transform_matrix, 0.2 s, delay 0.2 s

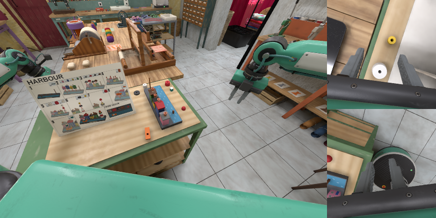R 531 -266 202, 0 2 -100, -48 -88 -1, 27. L 572 653 142, 30 -35 -89, -77 -64 0, 62. Base. Camera 131 12 554, 64 9 -76, 14 -99 0
right matrix: 0.876 -0.483 -0.003 0.531 -0.483 -0.876 0.015 -0.266 -0.010 -0.012 -1.000 0.202; gripper: 0.027
left matrix: 0.567 -0.769 0.295 0.572 -0.684 -0.640 -0.351 0.653 0.458 -0.003 -0.889 0.142; gripper: 0.062
base: 0.000 0.000 0.000

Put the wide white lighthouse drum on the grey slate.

right matrix: 0.876 -0.483 -0.003 0.531 -0.483 -0.876 0.016 -0.266 -0.011 -0.012 -1.000 0.202
left matrix: 0.461 -0.841 0.284 0.537 -0.719 -0.541 -0.436 0.680 0.520 -0.003 -0.854 0.077
